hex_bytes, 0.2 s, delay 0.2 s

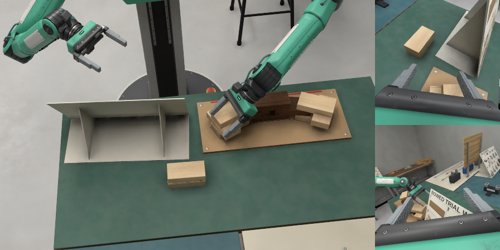R -290 1147 1167, 81 15 -57, -58 4 -81, 110. L 32 1388 1089, -69 66 -29, -39 0 92, 89. Base. Camera 1516, -4 79 61, 100 5 0

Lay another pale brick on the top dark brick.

8008008008008008000008C967B9697628048902FB800800800
